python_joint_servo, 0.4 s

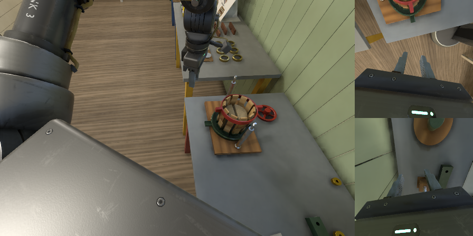R joints 86 115 -105 108 -69 -7 -144, 170 -675 126, 5 -5 -100, -72 69 -7, 54. L joints 119 23 -115 104 -70 23 85, 519 182 312, 0 -1 -100, -99 -10 0, 34. Torso joints 738. Base. Camera 113 34 683, 50 27 -82, 47 -88 0
right.servo_j([1.503, 1.998, -1.830, 1.889, -1.204, -0.114, -2.513])
right.gripper.move(0.054)
left.servo_j([2.086, 0.405, -2.014, 1.814, -1.224, 0.407, 1.478])
left.gripper.move(0.034)
torso.move(0.738)
base.move(0.000, 0.000, 0.000)

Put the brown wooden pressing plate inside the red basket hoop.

right.servo_j([1.480, 2.208, -1.869, 1.777, -1.191, -0.021, -2.582])
left.servo_j([2.087, 0.404, -2.013, 1.812, -1.225, 0.409, 1.477])
base.move(0.000, 0.000, 0.001)
